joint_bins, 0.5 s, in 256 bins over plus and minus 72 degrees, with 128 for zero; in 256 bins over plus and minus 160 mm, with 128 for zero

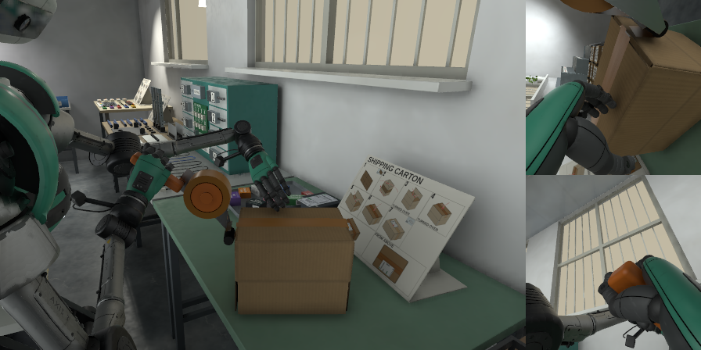R joints 20 8 -76 105 -113 -43 151, 307 235 342, 48 87 7, 38 -28 88, 0, tips 39 70 99, 20 37 78, 6 34 77, -7 26 74, -18 28 75. L joints 55 29 -37 63 95 -80 -115, 599 130 207, 48 -34 -81, 49 87 -7, 72, tips 15 -3 124, 21 -90 125, 4 -90 125, -13 -91 122, -28 -92 108. Torso joints 328. Base. Camera 138 -634 574, 45 83 -31, 88 -47 1

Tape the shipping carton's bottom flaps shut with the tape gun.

130 130 129 126 129 127 133 0 128 128 128 128 128 128 128 128 128 128 128 128 128 128 128 128 128 128 128 128 128 128 182 128 128 128 128 128 128 128 128 128 128 128 128 128 128 128 128 128 128 128
